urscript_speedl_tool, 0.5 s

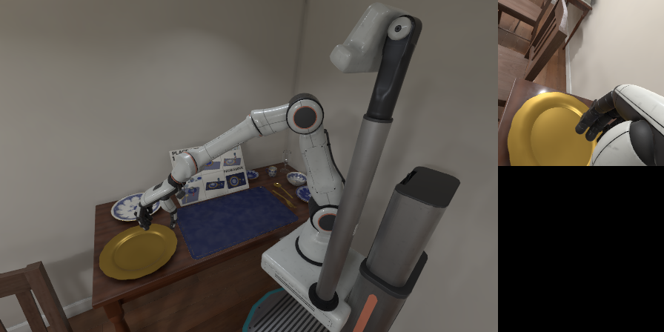R -320 620 681, 0 100 1, -100 0 -6, 73, tips 21 19 177, 30 113 178, 6 113 178, -18 114 173, -39 116 155. Base. Camera 770, 2 46 89, 100 -4 0

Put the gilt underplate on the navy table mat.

speedl(in_tool([0.053, 0.107, 0.145, 0.00, 0.00, -0.75]), a=5)
rq_move(124)
set_thumb([0.000, 0.002, 0.000])
set_index([0.000, -0.002, 0.000])
set_middle([0.000, 0.000, 0.000])
set_ring([0.000, 0.000, 0.000])
set_little([-0.001, -0.002, 0.001])
set_base([0.000, 0.000, 0.000])
